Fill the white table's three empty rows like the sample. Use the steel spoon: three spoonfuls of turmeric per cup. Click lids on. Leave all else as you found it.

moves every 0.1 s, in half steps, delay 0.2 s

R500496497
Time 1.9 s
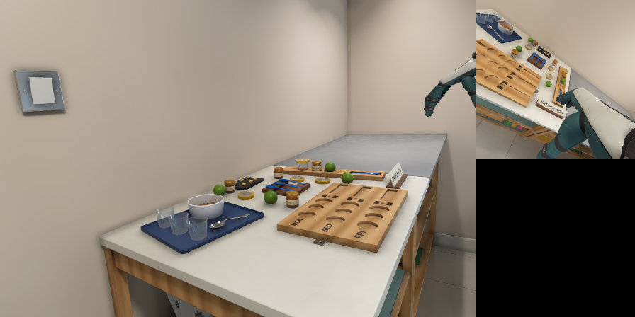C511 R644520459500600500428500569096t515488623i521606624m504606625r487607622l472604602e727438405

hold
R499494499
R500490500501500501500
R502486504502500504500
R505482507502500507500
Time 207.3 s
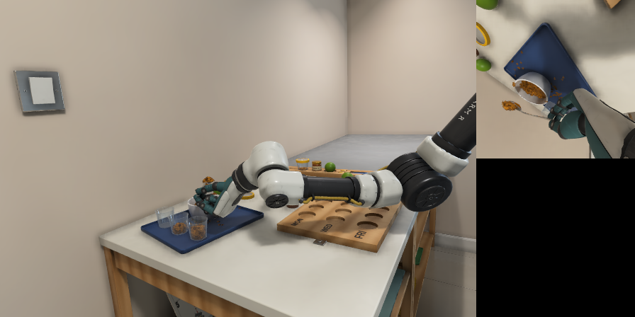C511 R468558431414493551493600501000t515541624i524553625m506554625r490543556l478541551e586550400

R538498456500498500500
R550500440501494501500
R549500436501494501500
R546502430503492500500
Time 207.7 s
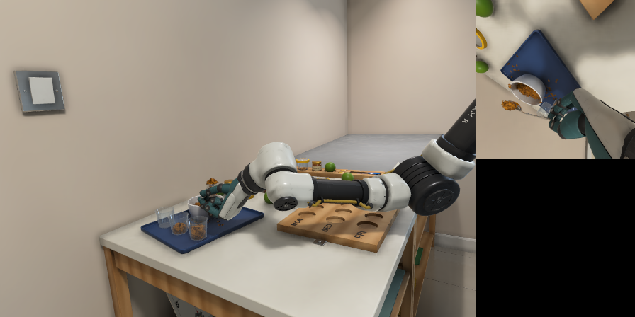C511 R472558425414494550493600501000t515541624i524553625m506554625r490543556l478541551e589552399

R540502428501492499500
R533504424500490500500
R518506424501488501500t503511496i498494497
R492508430501484501500
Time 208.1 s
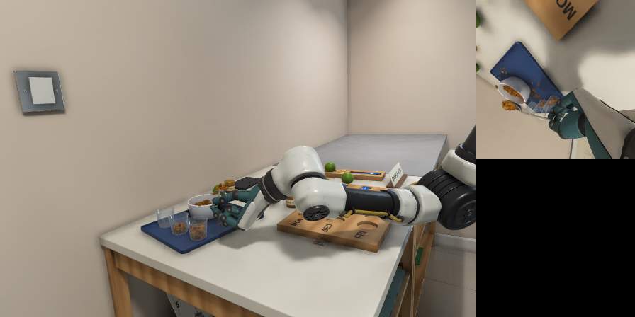C511 R481559411411493545493600501000t515541624i524553625m506554625r490543556l478541551e597557392

R462508443501484501500
R437506468501484501500
R425508490501486499500
R421504511501490499500
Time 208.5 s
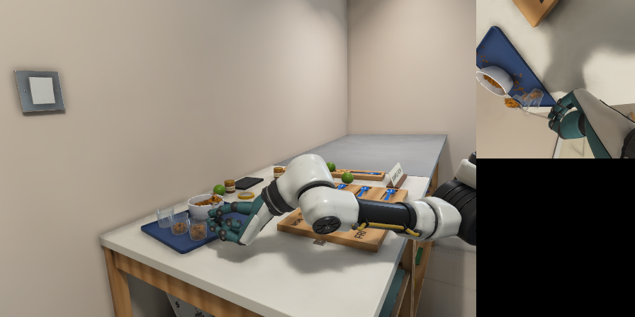C511 R475561397406492534492600501000t515542624i523554625m506554625r490543556l478541551e596559380

R426500521499492499500
R443494521490494499500
R461486516477496498500t501511497
R482482508467498497500
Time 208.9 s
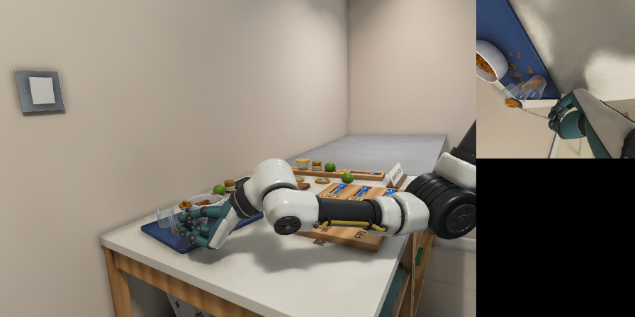C511 R461563400405493529493600500000t515542624i523554625m506554625r490543556l478541551e586556381

R496476504462500494500
R503474503460500493500
R500468506459500494500
R500466508459500494500
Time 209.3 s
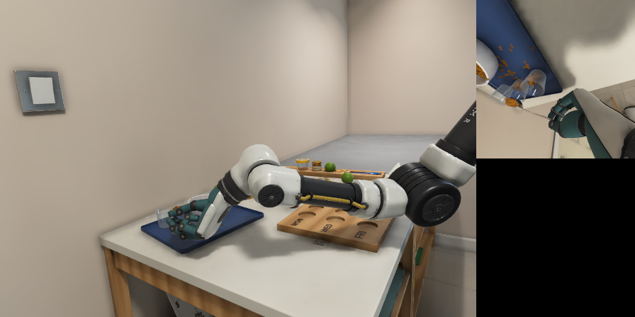C511 R457560402404502529496597477000t515542625i523554625m506554625r490543556l478541551e580552386

R500464511457498493500
R500462511459498494500
R501462514459500494500
R501466517459500494500
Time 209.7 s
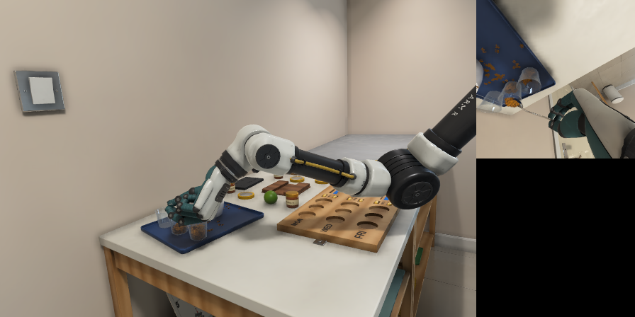C511 R457554404405515526500586450000t515542625i523554625m506554625r490543556l478541551e578547397

R498468523459500494500
R498472526459498494500
R498470526459498494500
R500474530459498494500
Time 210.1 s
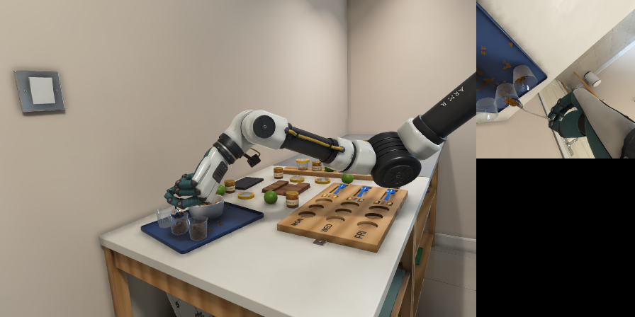C511 R456549408405525521502568427000t515542625i523554625m506554625r490543556l478541551e576539409

R498474531460500496500
R500470527466500496500
R501464520476500497500
R506456517487496496500t500512496i499493498
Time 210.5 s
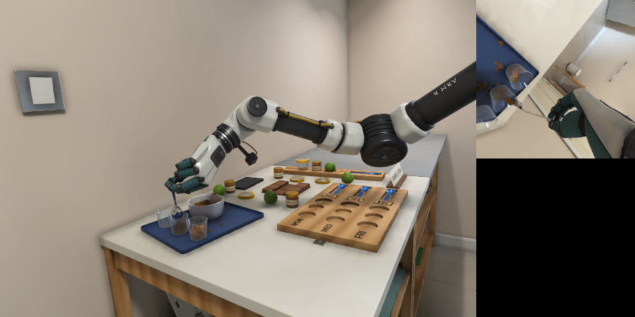C511 R455544414406533512504545411000t515542625i523554625m506554625r490543556l478541551e576530420

R512452522494494497500
R526456554490488496500
R541468588481484496500
R552484603474482495500
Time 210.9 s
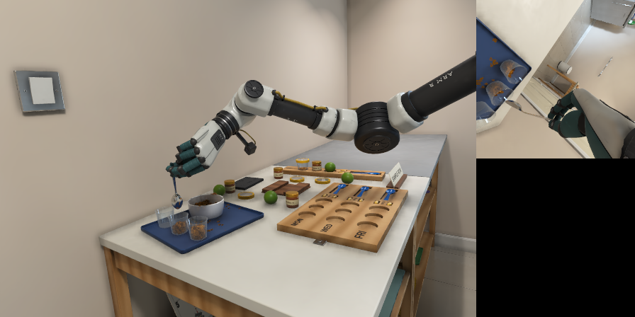C511 R457536421407537504509534407000t514542625i524553625m506554625r490543556l478541551e576520427

R553504593474482495500
R537524554483488498500
R518538519493494499500
R506546500499498499500
